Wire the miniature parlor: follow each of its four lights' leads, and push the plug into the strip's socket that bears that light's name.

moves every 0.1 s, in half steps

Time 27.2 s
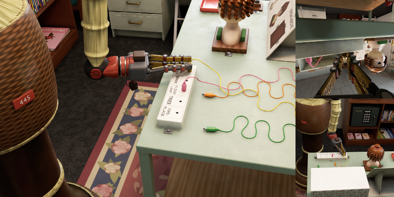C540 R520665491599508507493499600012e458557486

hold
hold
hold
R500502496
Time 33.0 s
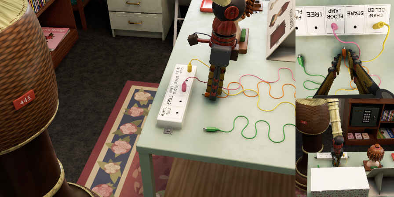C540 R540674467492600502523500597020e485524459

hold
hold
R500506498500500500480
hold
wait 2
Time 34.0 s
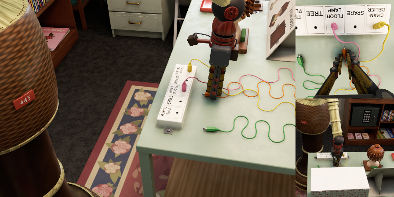C540 R540674467492600502523500597013e485524459

hold
hold
R500494498500500498500
R500478498502498494500
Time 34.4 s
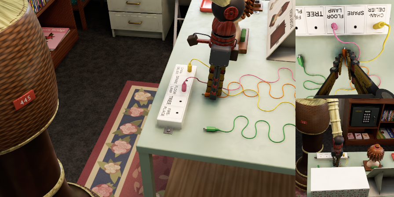C540 R540674466492600502523500597012e485523459

R498462496501494486500
R494456496499490476500
R490456495499488472500
R486456491500488470500
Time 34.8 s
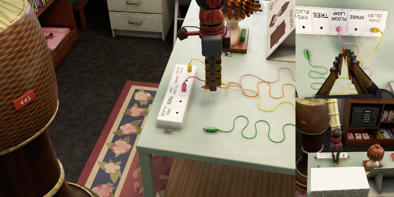C540 R538664466509600502516497599012e478510458

R487458485500492470500
R485462477500500470500
R480466467502504468500
R475468475504502464500
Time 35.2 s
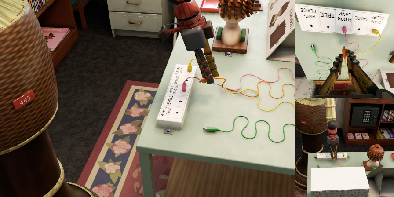C540 R535655462533594501514495599012e469497457

R473470477504500464500
R476470463502502464500
R472478466500502464500
R472486468496500464500
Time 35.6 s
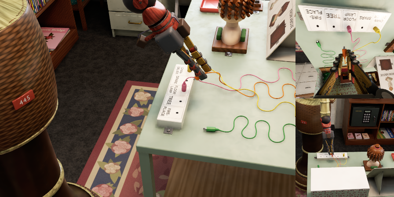C540 R528648458557582502512489599012e460494453

R470490468494500464500
R467492470494502464500
R467496470494502462500
R467500470492502464500
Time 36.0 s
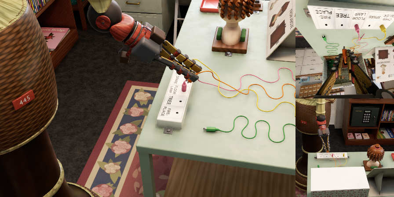C540 R521645452577563499509491599012e457500450

R469504470492502464500
R469508470490502463500
R469512472490504461500
R471514476492504464500
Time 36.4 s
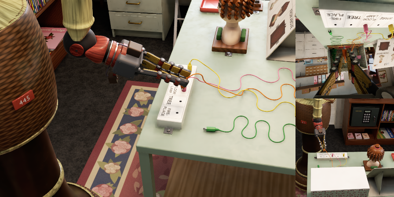C540 R514646446592540494509495599012e457515448

R473516479492502468500
R479516483491502472500
R487512487495502482500
R494508492498502492500
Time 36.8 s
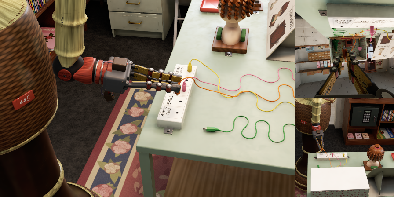C540 R508648443598520491510498600012e458532446

hold
R500506498
hold
hold
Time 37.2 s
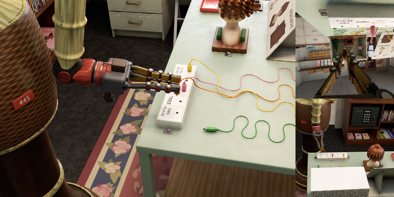C540 R508648443598519490510498599012e458533446

R500518496500500496500
R498534496498500492500
R498546496499500490500
R498550496499500490500
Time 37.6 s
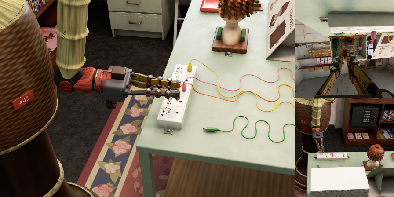C540 R508653443599514490510498599012e458542446

R496546496501500490500
R496538496500500492500
R496528496e521536515
R498520496
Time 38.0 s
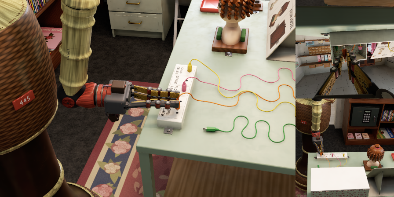C540 R507661443599508490510498599012e460555446

R502514496
R502510498
R500512498
R500512496
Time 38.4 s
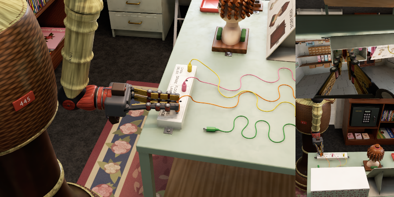C540 R507663443599508490510498599012e461557446

R500514496
R500514496
R500514496
hold
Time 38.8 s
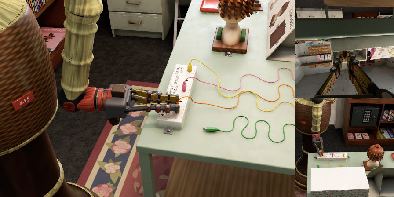C540 R507664443599507490510498599012e461559446

hold
R500516496
R500520496
R500522496
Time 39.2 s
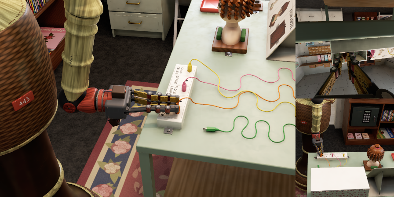C540 R507665443599507490510498599012e461560446

R500518496
hold
hold
R500512496
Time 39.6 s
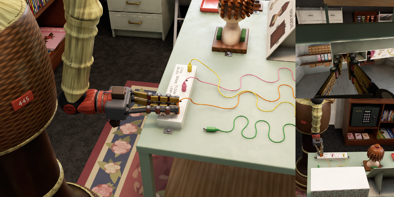C540 R507665443599506490510498599012e461561446

R500506498
R500504498
R500502498
R498500496
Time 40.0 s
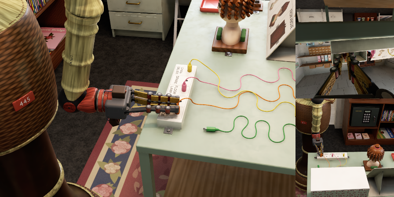C540 R507665443599508490510498599012e461559446

hold
hold
R498502498500500498514
hold
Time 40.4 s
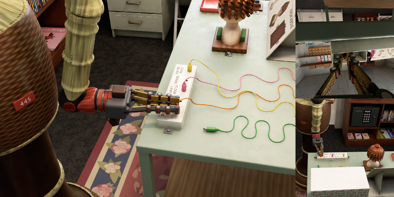C540 R507665443599508490510498599012e461559446

hold
hold
R500502496
hold
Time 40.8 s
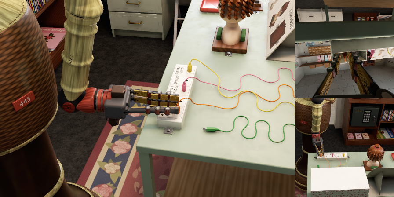C540 R507665443599507490510498599026e461559446

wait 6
R500504496
hold
hold
hold
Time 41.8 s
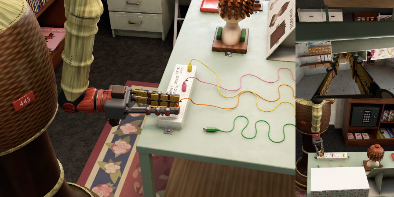C540 R507665443599507490510498599026e461559446

R500488496501500510500
R502470496501500518500
R504458494503500526500
R506456494502500532500
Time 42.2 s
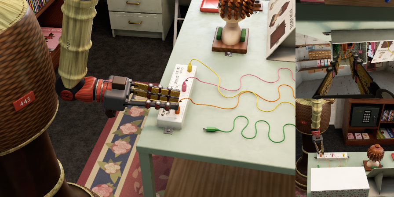C540 R507659443598520490510499599026e462545445

R510456493502500534500
R515460489504500534500
R519468487504502534500
R521472487504502534500
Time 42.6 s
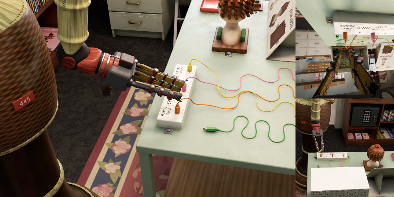C540 R510650441589544491511499599026e460517444

R521478487504502534500
R523484485504502534500
R525490485504500536500
R529492485504500536500
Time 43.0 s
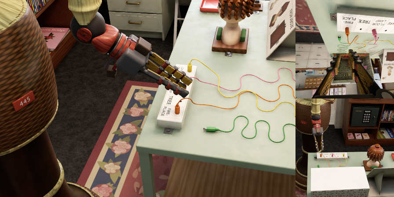C540 R514646439575565491512500599026e457498443

R529498485504502534500
R529504483504502534500
R529508483504502536500
R531512484506502536500
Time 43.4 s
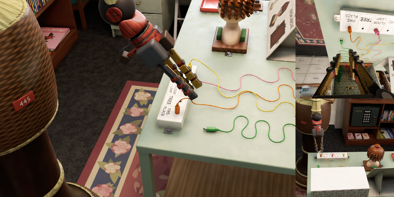C540 R520646436555583493513500599026e458490442

R531516486506502534500
R529522481504502534500
R527526477504502534500
R525528487506502532500
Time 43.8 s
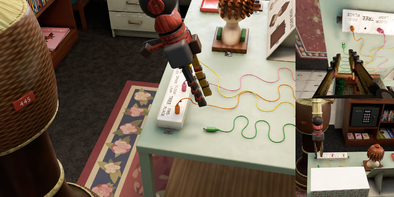C540 R527650433531595494514501599026e464492440

R523534489508500532500
R519538483506500534500
R519540487504500532500
R516542491502500530500
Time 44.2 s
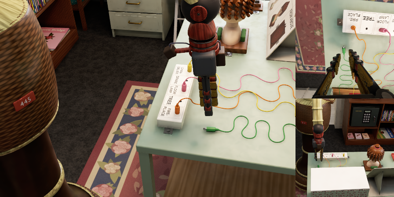C540 R531657432507600499514500599026e475501438

R512538495503500526500
R508530496503498520500
R504518496501498510500
hold
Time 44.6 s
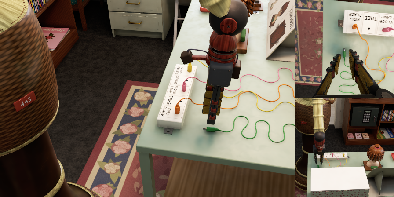C540 R533663431491600501513500599026e481512437

hold
hold
R510512497
R518520493500502500500
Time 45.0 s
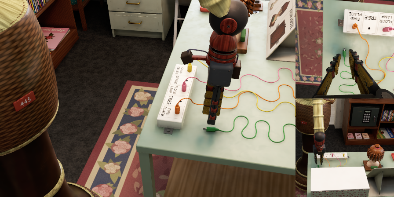C540 R534664431492600501513500599026e481512437

R518532493
R514538495
R506538496
R504530496
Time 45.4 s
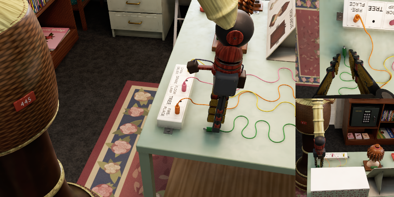C540 R537671430491600501514500599026e484520437

R500524496
R500516498
R502510498
R502508498
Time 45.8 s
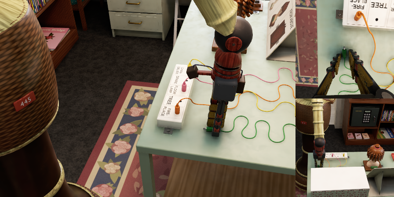C540 R536674430491600501514500599026e485522436

R502508496
hold
hold
R502508498500502500474
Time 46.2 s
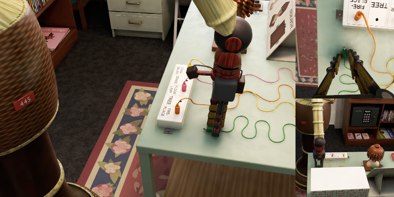C540 R536674430492600501514500599026e485522436

hold
R502508496
hold
hold
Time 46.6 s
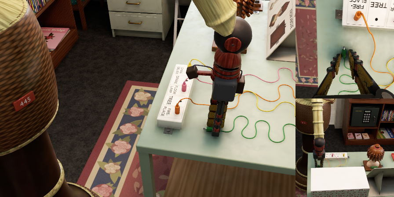C540 R536674430492600501515500599023e485522436

R502508496500500502500
hold
hold
hold
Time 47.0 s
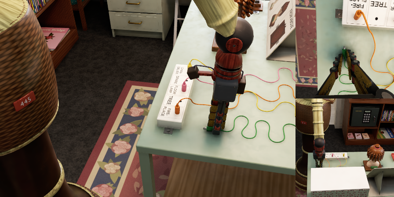C540 R537674430491600502514500599013e485523436

hold
R498504496
R498490496498500496500
R498472498499500490500
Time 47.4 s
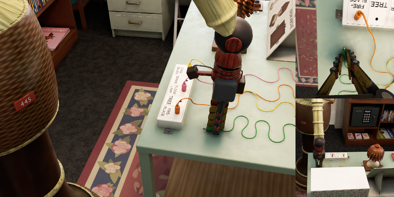C540 R536674430493600501515500599012e484521436

R498458502497500482500
R492456504497500476500
R492456506497500472500
R490458507498500470500
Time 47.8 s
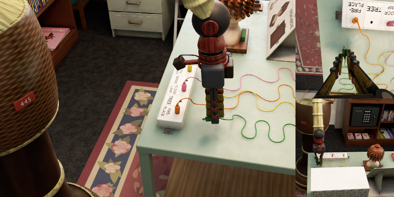C540 R535663431511599499515500599012e477507438

R488462509498500470500
R488464503496498470500
R485466511496496468500
R481468523498496466500
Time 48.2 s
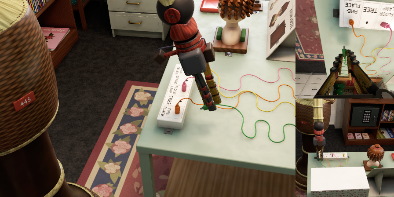C540 R532655435534594495514500599012e468496441

R475472519498494464500
R477476519498496464500
R477482519496496464500
R477486521496496464500
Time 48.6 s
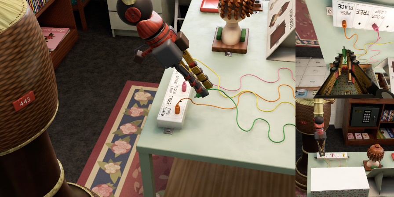C540 R527648441558581495510499599012e462493444

R477490523496496462500
R477492523498496462500
R475498523498494462500
R475502521498494462500
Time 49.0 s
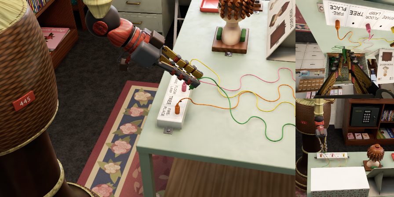C540 R521645447579561495506499600012e460501448

R475506521498496462500
R475508521500496462500
R475514519500496462500
R475516517500496464500
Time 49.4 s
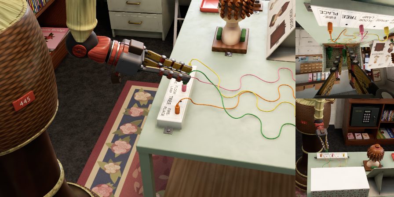C540 R515646452593537498503498600012e462518451

R479516511500498468500
R486516505499498476500
R492512500499498486500
Re477512523
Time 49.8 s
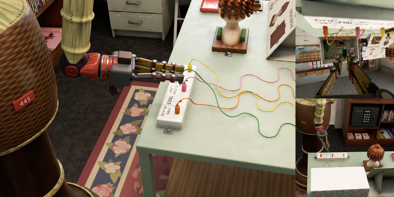C540 R511648455598519500500498600012e463533452

Re477496525
hold
hold
hold
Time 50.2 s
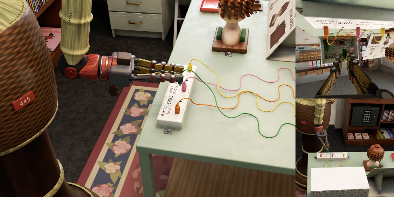C540 R511648455598519500501498600012e461533452

hold
R502504496
hold
R502502496
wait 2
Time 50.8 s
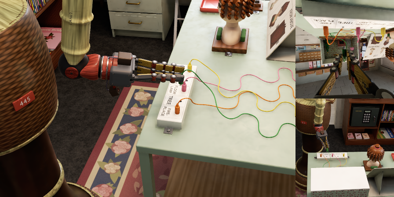C540 R512648455598519500500499600012e461533452

hold
R500518498500500496500
R498532498500500492500
R496544496501500490500
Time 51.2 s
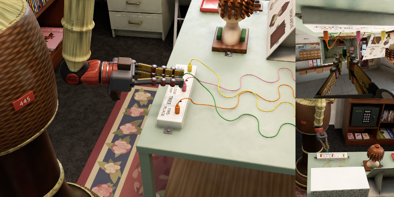C540 R511651455599516500500499600012e462539453

R496550496501500488500
R494548498501500490500
R494538498500500492500
R498526498
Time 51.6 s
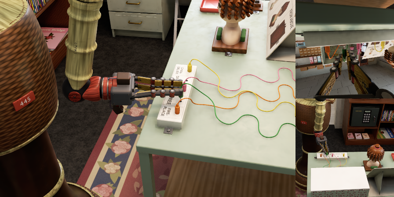C540 R510661455600508500500498600012e462554453

R500518496
R502514496
R500512496
R500510498
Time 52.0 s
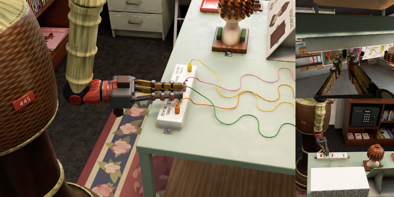C540 R510663455600508500500498600012e461557453

R500512498
R500514496
R500516496
hold
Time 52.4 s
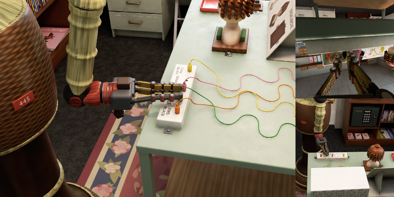C540 R510664455600507500500498600012e461558453

hold
hold
R500516498
R500522498
R500524496
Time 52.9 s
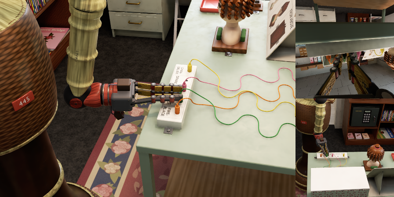C540 R510665455600506500500498600012e461560453

R500520496
hold
hold
R500514498
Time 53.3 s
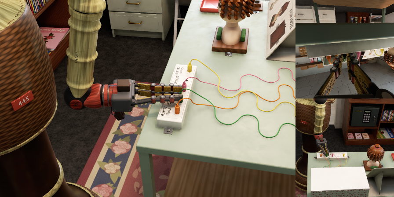C540 R510665455600505500500498600012e461561453

R500508498
R500504498
R498502498
hold
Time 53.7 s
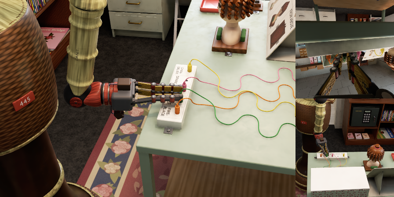C540 R510665455600508500500498600012e461559453

hold
R498502498500500500514
hold
hold
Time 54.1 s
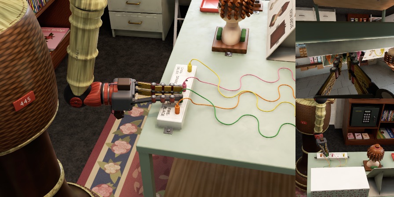C540 R510665455600507499501499600012e461559453

hold
hold
hold
hold
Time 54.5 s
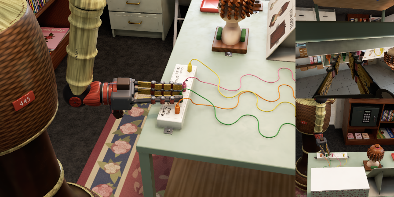C540 R510665455600508500500499600026e461559453

hold
R500498496502500504500
R498488496501500512500
R496474496501500520500
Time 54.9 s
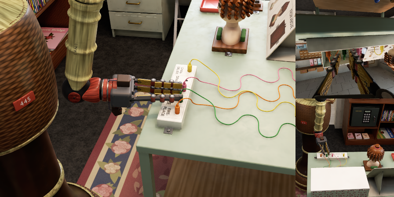C540 R510663455599514500501498600026e462554453

R496464496501500528500
R498460496500500532540
R498458496500500534500
R500456496500500534500
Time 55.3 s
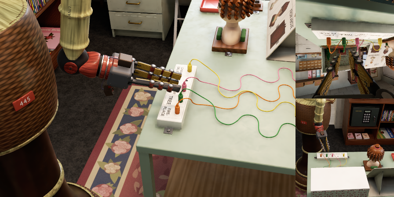C540 R509653455593537500501498600026e461529452

R502454498500500534500
R504454498500502534500
R504454496500502532500
R504460496500500530500
